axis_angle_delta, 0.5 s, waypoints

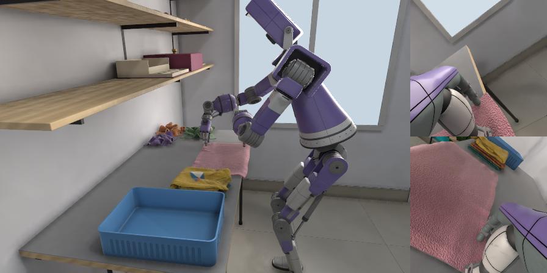R 515 -199 17, 0 1 -100, 4 100 1, 26, tips 15 18 125, 15 75 125, 6 43 74, -10 40 66. L 288 -215 17, 0 -1 -100, -5 100 -1, 26, tips 15 -18 125, 15 -74 126, 6 -44 74, -10 -41 66. Base. Camera 181 1299 569, 21 -92 -32, -98 -21 -3

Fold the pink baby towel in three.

right position: 0.0 0.5 -0.2; rotation: -0.19 0.91 0.37 0.1; gripper: 0.0; thumb: 0.2 2.6 -0.6; index: 0.2 -2.4 -0.5; middle: 0.0 0.0 -0.5; ring: 0.0 0.0 -0.5
left position: 0.0 0.5 -0.2; rotation: 0.77 0.47 -0.44 0.1; gripper: 0.0; thumb: 0.2 -2.7 -0.6; index: 0.2 2.4 -0.6; middle: 0.0 0.0 -0.6; ring: 0.0 0.0 -0.5
base: 0.0 0.0 0.0
